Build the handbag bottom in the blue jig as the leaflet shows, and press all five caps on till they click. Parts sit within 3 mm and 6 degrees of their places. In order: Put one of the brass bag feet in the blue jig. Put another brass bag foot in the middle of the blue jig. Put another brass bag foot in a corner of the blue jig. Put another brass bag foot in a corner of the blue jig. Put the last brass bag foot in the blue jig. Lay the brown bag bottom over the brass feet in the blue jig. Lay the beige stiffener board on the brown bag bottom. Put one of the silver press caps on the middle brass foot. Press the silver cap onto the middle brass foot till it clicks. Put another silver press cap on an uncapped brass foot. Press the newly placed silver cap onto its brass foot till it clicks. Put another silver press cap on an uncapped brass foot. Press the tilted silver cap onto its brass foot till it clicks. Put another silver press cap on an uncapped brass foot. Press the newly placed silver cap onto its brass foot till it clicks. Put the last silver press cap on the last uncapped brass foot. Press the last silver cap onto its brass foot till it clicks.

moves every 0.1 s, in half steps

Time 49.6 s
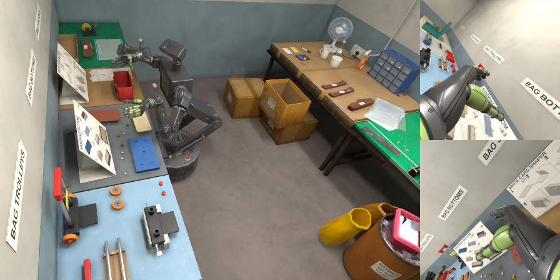C544 R391739649489508401401506511096t515488623i521606624m504606625r487607622l472604602e372765739 L419742548405492470469522593096t515512623i521394624m504394625r487393622l472396602e479824576

R500498503 L500496503
R500496503 L500494503
R501488504e500490500 L501488504e500490500
R501478504e500480500 L501478504e501480501
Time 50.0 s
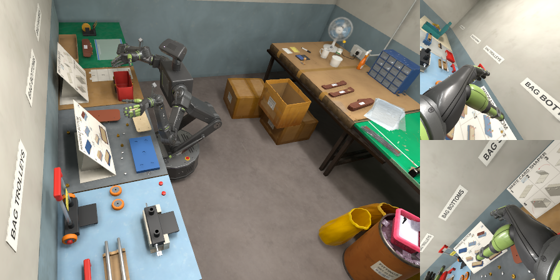C544 R391737649489509401401506511096t515488623i521606624m504606625r487607622l472604602e372764739 L419740548405492470469522593096t515512623i521394624m504394625r487393622l472396602e479823576

R501468504e500470500 L501466504e501470501
R500460503e500462500 L500458503e500462500
R500452503e501456499 L500452503e499456499
R500446503e501450499 L501444504e496448496
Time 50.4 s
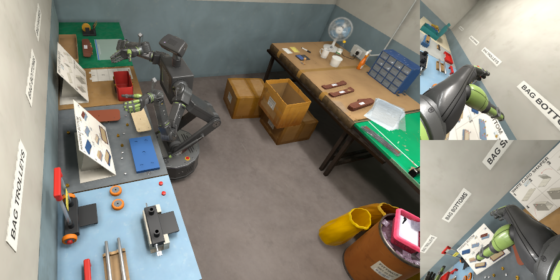C544 R391728649489509401401506511096t515488623i521606624m504606625r487607622l472604602e372756739 L419731548405492470469522593096t515512623i521394624m504394625r487393622l472396602e478814575

R503448503e501452499 L503446503e497450497
R503454503e500456500 L500454503e500456500
R501458504e500460500 L500458503e501460501
R500458506e499458501 L501456504e500460500
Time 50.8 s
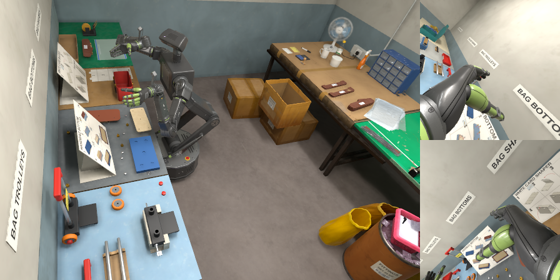C544 R391718648489509401401506511096t515488623i521606624m504606625r487607622l472604602e372746739 L419721548405492470469522593096t515512623i521394624m504394625r487393622l472396602e478804575

R501456504e500458500 L501454504e500458500
R501454504e500456500 L501454504e500458500
R500456503e500458500 L503456503e501460501
R500456503e500458500 L503456503e501460501
